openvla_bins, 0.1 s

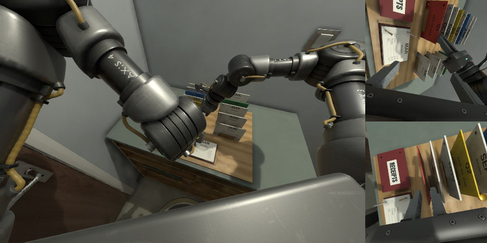R 77 -40 637, -41 45 79, 33 -73 59, 20. L 57 33 466, 37 -4 93, 24 -96 -13, 110. Base. Camera 611, 0 -63 -78

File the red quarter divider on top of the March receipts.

128 132 132 128 128 128 46 128 128 128 128 128 128 255 128 128 128
